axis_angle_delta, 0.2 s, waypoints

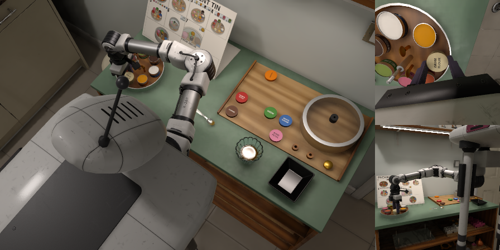R 529 460 56, 0 -1 -100, -96 -27 0, 49. Base. Camera 45 -337 1312, 31 32 -89, 58 -81 -9

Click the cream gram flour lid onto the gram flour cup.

position: 0.0 0.0 -0.8; gripper: 3.7
base: 0.0 0.0 0.0
